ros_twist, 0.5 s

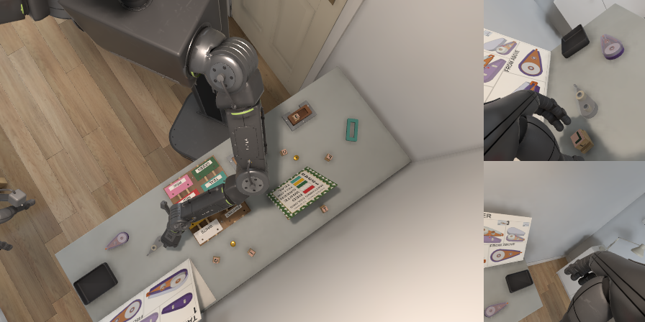R 567 -51 564, 0 0 -100, 100 0 0, 81, tips 13 -10 103, 18 89 104, 3 90 105, -11 90 102, -24 88 86. L 545 168 70, 0 0 -100, -99 15 0, 40, tips 12 -13 105, 20 -66 105, 5 -66 105, -9 -33 55, -18 -34 49. Base. Camera 326 348 1162, -13 -5 -99, -42 91 1

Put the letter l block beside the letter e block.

right_twist: {linear: {x: -0.001, y: -0.001, z: 0.000}, angular: {x: 0.00, y: 0.00, z: 0.00}}
right_gripper: {position: 0.081}
right_thumb: {thumb_x: 0.000, thumb_y: 0.000, thumb_z: 0.000}
right_index: {index_x: 0.000, index_y: 0.000, index_z: 0.000}
right_middle: {middle_x: 0.000, middle_y: 0.000, middle_z: 0.000}
right_ring: {ring_x: 0.000, ring_y: 0.000, ring_z: 0.000}
right_little: {little_x: 0.000, little_y: 0.000, little_z: 0.000}
left_twist: {linear: {x: 0.011, y: -0.004, z: -0.001}, angular: {x: 0.00, y: 0.00, z: 0.00}}
left_gripper: {position: 0.040}
left_thumb: {thumb_x: 0.000, thumb_y: 0.000, thumb_z: 0.000}
left_index: {index_x: 0.000, index_y: 0.000, index_z: 0.000}
left_middle: {middle_x: 0.000, middle_y: 0.000, middle_z: 0.000}
left_ring: {ring_x: 0.000, ring_y: 0.000, ring_z: 0.000}
left_little: {little_x: 0.000, little_y: 0.000, little_z: 0.000}
cmd_vel: {linear: {x: 0.000, y: 0.000}, angular: {z: 0.000}}
